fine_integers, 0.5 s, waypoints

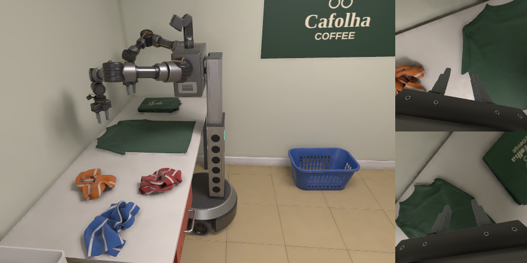R 546 -158 1042, 7 -4 -100, -51 -86 0, 46. L 551 342 1041, 8 -5 -100, -51 -86 0, 46. Base. Camera -240 1774 1723, 13 -88 -46, -99 -12 -4
54617,-15783,104161,30070,-8247,1278,4580,55051,34222,104127,30020,-8238,1336,4603,0,0,0

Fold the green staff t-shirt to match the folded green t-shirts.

56769,-14319,102690,29557,-8589,2449,4069,50050,28386,102808,29937,-8814,907,4303,24,0,-1
